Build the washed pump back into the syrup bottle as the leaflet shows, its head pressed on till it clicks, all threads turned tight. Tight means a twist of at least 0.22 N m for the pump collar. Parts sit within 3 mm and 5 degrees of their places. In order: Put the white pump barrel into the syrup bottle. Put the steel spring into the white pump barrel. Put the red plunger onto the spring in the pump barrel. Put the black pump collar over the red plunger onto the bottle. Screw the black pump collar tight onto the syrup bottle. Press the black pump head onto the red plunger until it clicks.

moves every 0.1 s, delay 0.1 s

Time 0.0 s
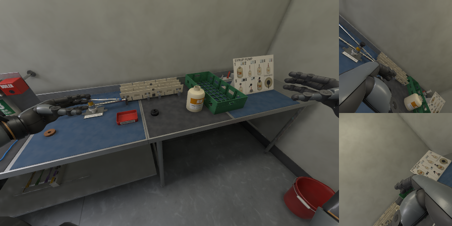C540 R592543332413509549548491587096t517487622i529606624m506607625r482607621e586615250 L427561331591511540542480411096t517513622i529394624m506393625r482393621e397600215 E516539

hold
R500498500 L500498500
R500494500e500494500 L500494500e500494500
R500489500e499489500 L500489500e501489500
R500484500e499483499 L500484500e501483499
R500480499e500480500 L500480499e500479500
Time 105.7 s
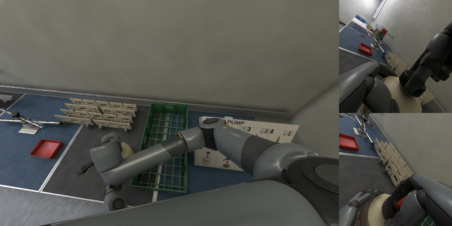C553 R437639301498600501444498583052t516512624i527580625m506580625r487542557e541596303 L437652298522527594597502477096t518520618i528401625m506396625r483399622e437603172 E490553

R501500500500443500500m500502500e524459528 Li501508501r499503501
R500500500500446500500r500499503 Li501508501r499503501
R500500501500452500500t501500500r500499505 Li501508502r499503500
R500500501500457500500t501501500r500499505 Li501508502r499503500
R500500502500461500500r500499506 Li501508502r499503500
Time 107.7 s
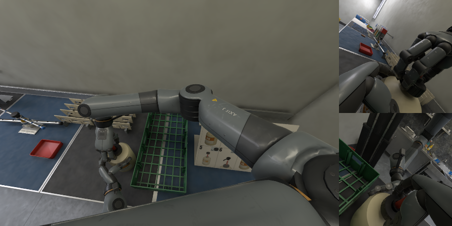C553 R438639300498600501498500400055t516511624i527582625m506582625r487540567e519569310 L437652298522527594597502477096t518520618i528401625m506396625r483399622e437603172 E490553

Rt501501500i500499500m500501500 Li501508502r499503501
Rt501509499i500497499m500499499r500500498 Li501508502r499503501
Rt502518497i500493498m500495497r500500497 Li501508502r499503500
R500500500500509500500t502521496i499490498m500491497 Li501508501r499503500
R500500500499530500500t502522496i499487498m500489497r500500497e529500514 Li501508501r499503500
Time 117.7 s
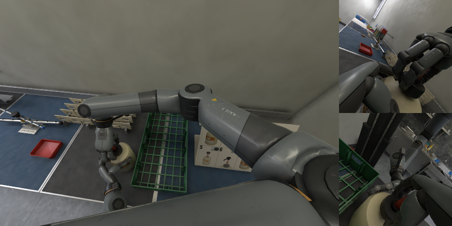C553 R438639300498600500498500400057t517510624i527583625m506583625r487540567e519569310 L437652298521527594597502477096t518520618i528401625m506396625r483399622e438603172 E490553

Li501508502r499503500
Rt500503500i500497500m500497500 Li501508502r499504501
Rt500509500i499491500m500491500 Li501508501r499504501
Rt500512500i499488500m500488500 Li501508501r499504501
Rt500501500i500500499m500500499 Li501508501r499503501
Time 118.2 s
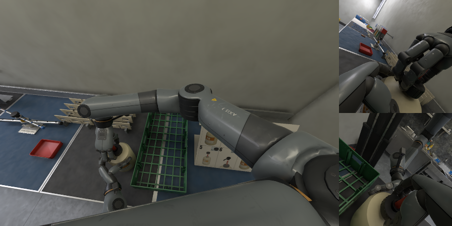C553 R438639300498600501498501400051t517513624i527580625m506580625r487540567e519569310 L437652298521527594597502477096t518520618i528401625m506396625r483399622e437603172 E490553

Rt501509499i500497499m500500499r500500498 Li501507502r499503501
Rt502517497i500493499m500496498r500500497 Li501507502r499503501
R500500500499505500500t502520497i499490499m500492498e504497503 Li501508502r499503501
R500500500499525500500i499489499r500500497 Li501508501r499503500
R500500500500545500500t502521496i499486498m500489498r500500497 Li501508501r499502500
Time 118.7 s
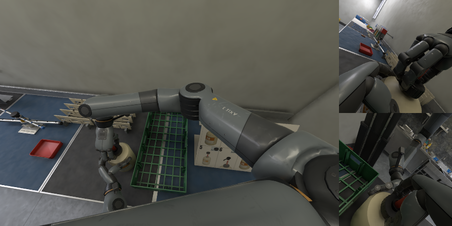C553 R438640301498600500490500400047t516516624i527580625m506578624r487540564e519568310 L437652298521527594597502477096t518520618i528401625m506396625r483399622e437603172 E490553

R501501500499554501500e550493520 Li501508501r499502500
R501500500499554501500r500500497e542479517 Li501508502r499504501
R500500500499544501500e527473512 Li501508502r499504501
R499500500499534501500 Li501508502r499504501
R499499500499530501500r500501498e506477505 Li501508501r499503501
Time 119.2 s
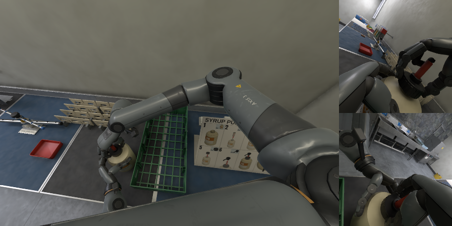C553 R438640301499600501417500444047t516515623i526579625m506577624r487540560e539561319 L437652298522527594597502477096t518520618i528401625m506396625r483399622e437603172 E490553

R500500499499529501500 Li501508501r499503501
R500500498498531501500 Li501508501r499503501
R500500499498534501500t503522496r500501499 Li501508502r499503500
R500500499499537501500 Li501507502r499503500
R500500500500544500500e509551484 Li501508502r499503500
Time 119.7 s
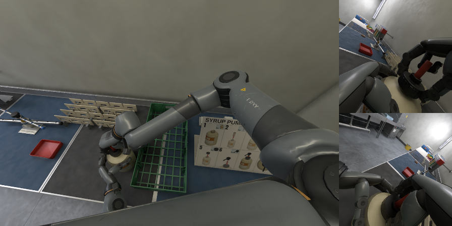C553 R438640300499600500400499498046t515515623i526579625m506577625r487541558e546565320 L437652298522527594597502477096t517520618i528401625m506396625r483399622e437603172 E490553

R499500500499552500500t505522496r500501499 Li501508501r499504501
R498499500499557501500e482545476 Li501508501r499504501
R499499500500558501500 Li501508501r499504501
R499499500500557500500e462532471 Li501508502r499503501
R499499500499555500500 Li501508502r499503501
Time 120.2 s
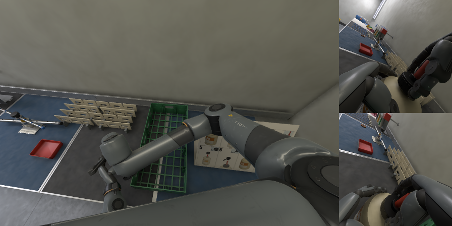C553 R438640300498600500441499581047t516515623i526579625m506577624r486543557e543589309 L436652298521527594597502477096t517520618i528401625m506396625r483399622e437603172 E490553

R499499499500537500500 Li501508502r499503501
R500499499500515499500 Li501508501r499503501
Li501508501r499503500
R501499501 Li501508501r498502500
Rt503518497i499490499m500493498 Li501508502r498503500
